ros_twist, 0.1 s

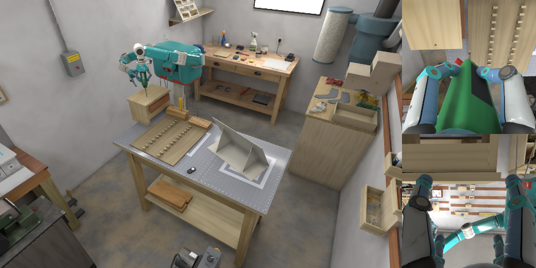R 332 -150 1227, -1 96 -29, -72 20 67, 126, tips 0 -73 123, 73 0 123, 0 73 124, -73 0 123. L 563 167 1394, -1 -1 -100, -73 69 0, 35, tips 0 24 121, 25 0 122, 0 -24 121, -23 0 121. Base. Camera 1563 1339 2123, -64 -44 -63, -57 83 0

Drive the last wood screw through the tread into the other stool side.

right_twist: {linear: {x: -0.007, y: -0.009, z: -0.002}, angular: {x: 0.00, y: 0.00, z: 0.00}}
right_gripper: {position: 0.126}
right_thumb: {thumb_x: 0.000, thumb_y: 0.000, thumb_z: 0.000}
right_index: {index_x: 0.000, index_y: 0.000, index_z: 0.000}
right_middle: {middle_x: 0.000, middle_y: 0.000, middle_z: 0.000}
right_ring: {ring_x: 0.000, ring_y: 0.000, ring_z: 0.000}
left_twist: {linear: {x: 0.003, y: -0.005, z: -0.002}, angular: {x: 0.00, y: 0.00, z: 0.00}}
left_gripper: {position: 0.020}
left_thumb: {thumb_x: 0.000, thumb_y: 0.000, thumb_z: 0.000}
left_index: {index_x: 0.000, index_y: 0.000, index_z: 0.000}
left_middle: {middle_x: 0.000, middle_y: 0.000, middle_z: 0.000}
left_ring: {ring_x: 0.000, ring_y: 0.000, ring_z: 0.000}
cmd_vel: {linear: {x: -0.049, y: 0.016}, angular: {z: -0.41}}
